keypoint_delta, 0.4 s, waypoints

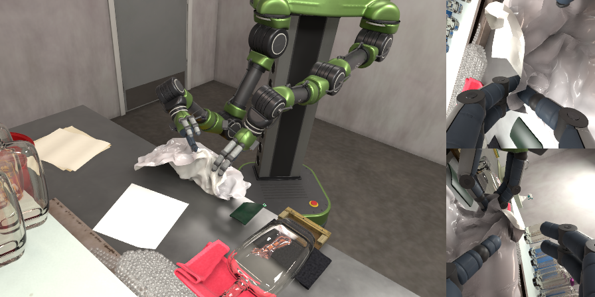R -45 512 814, 38 -2 -92, -20 -98 -7, 44, tips 0 -31 145, 12 30 147, -12 30 147. L 31 557 742, -60 57 -56, 13 76 64, 0, tips 0 5 146, 12 -4 147, -12 -5 147. Camera 1403, 4 55 84, 100 -7 0

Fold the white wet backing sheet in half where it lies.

R487488515479491490448513486t500500500i500500500m500500500 L500500500t500481489i500516492m500514493
